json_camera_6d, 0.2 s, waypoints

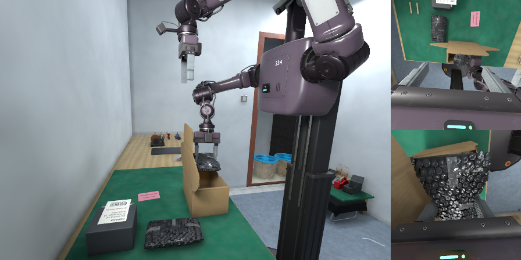R 45 129 757, -3 100 -3, 99 4 14, 68. L -29 -177 598, -2 98 18, -21 -18 96, 110. Base. Camera 442, 3 -98 -18
{"right": {"position": [0.045, 0.129, 0.757], "rotation": [-0.146, 0.024, 0.989, 0.989, 0.036, 0.145], "gripper": 0.068}, "left": {"position": [-0.029, -0.177, 0.598], "rotation": [-0.977, 0.016, -0.212, -0.211, -0.180, 0.961], "gripper": 0.110}, "base": [0.000, 0.000, 0.000]}

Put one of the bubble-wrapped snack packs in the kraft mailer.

{"right": {"position": [0.035, 0.147, 0.735], "rotation": [-0.214, 0.041, 0.976, 0.977, 0.031, 0.213], "gripper": 0.067}, "left": {"position": [-0.029, -0.177, 0.597], "rotation": [-0.977, 0.015, -0.212, -0.211, -0.181, 0.960], "gripper": 0.110}, "base": [0.000, 0.000, 0.000]}
